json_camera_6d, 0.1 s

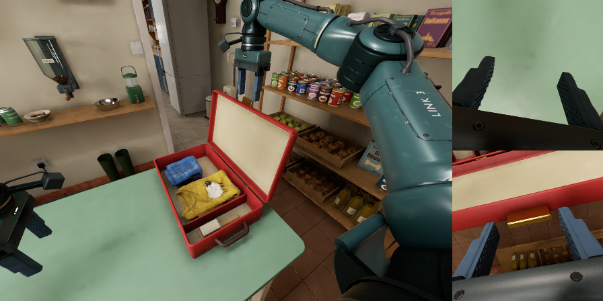R 71 -182 540, -1 81 58, -52 -50 69, 66. L -373 195 335, 0 82 58, 50 50 -70, 70. Base. Head -26 35. Camera 522, 0 -81 -58
{"right": {"position": [0.071, -0.182, 0.540], "rotation": [-0.857, 0.295, -0.423, -0.515, -0.505, 0.693], "gripper": 0.066}, "left": {"position": [-0.373, 0.195, 0.335], "rotation": [0.864, -0.290, 0.411, 0.503, 0.501, -0.704], "gripper": 0.070}, "base": [0.000, 0.000, 0.000], "head": [-0.450, 0.619]}

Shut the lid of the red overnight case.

{"right": {"position": [0.071, -0.172, 0.548], "rotation": [-0.861, 0.293, -0.415, -0.508, -0.506, 0.697], "gripper": 0.066}, "left": {"position": [-0.373, 0.195, 0.336], "rotation": [0.864, -0.290, 0.411, 0.503, 0.501, -0.704], "gripper": 0.070}, "base": [0.000, 0.000, 0.000], "head": [-0.447, 0.620]}
